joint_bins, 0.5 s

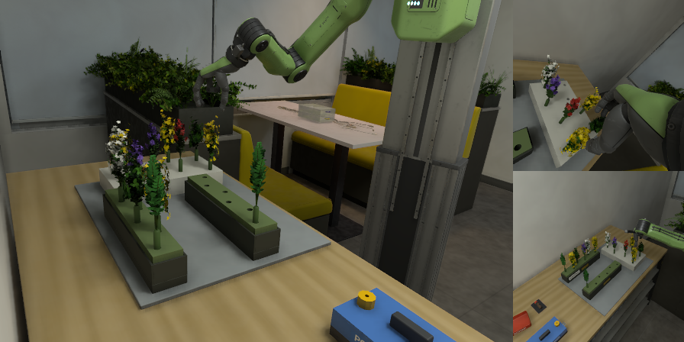R joints 3 40 115 -107 76, 423 -437 256, 1 -7 -100, 28 -96 7, 54, tips 15 12 124, 24 81 125, 7 81 125, -10 40 66. Torso joints 927. Base. Camera 1159 344 439, -73 -60 -33, -65 76 6

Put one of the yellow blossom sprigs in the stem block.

121 127 125 141 128 144 128 128 128 128 128 128 128 128 128 128 128 128 128 128 128 128
